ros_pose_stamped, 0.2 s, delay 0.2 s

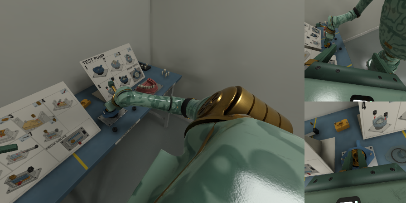R 566 -305 92, 75 0 -66, 0 -100 0, 16. L 382 53 278, -29 -84 -46, -81 47 -35, 110. Base. Camera 102 -68 553, 42 -59 -69, -82 -58 0
right_pose: {position: {x: 0.5657, y: -0.3049, z: 0.0918}, orientation: {x: 0.911, y: 0.001, z: 0.413, w: 0.002}}
right_gripper: {position: 0.0162}
left_pose: {position: {x: 0.3820, y: 0.0533, z: 0.2784}, orientation: {x: 0.347, y: -0.782, z: 0.380, w: 0.352}}
left_gripper: {position: 0.1100}
base: {forward: 0.0000, left: 0.0000, turn_left: 0.000}

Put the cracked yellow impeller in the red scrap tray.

right_pose: {position: {x: 0.5523, y: -0.3267, z: 0.1719}, orientation: {x: 0.913, y: -0.036, z: 0.406, w: 0.019}}
right_gripper: {position: 0.0000}
left_pose: {position: {x: 0.3818, y: 0.0534, z: 0.2785}, orientation: {x: 0.347, y: -0.782, z: 0.380, w: 0.352}}
base: {forward: 0.0000, left: 0.0001, turn_left: 0.000}
